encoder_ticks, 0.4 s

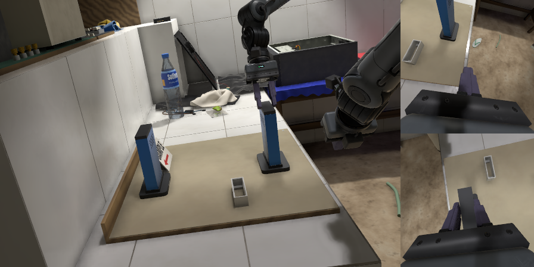R joints 55 62 -77 100 -57 7 -149, 431 -254 215, 0 50 -86, 100 0 0, 33. L joints 71 42 -125 113 -8 -3 -129, 316 26 179, 0 -73 -69, -100 1 0, 0. Torso joints 391. Base. Camera 578 836 529, 5 -94 -33, -99 0 -16
2672,2759,1167,3181,1394,2131,354,33,2859,2531,623,3335,1958,2009,575,0,391,0,0,2048

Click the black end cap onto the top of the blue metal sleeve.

2664,2751,1163,3169,1404,2127,346,0,2860,2533,623,3336,1957,2009,575,0,391,0,0,2048
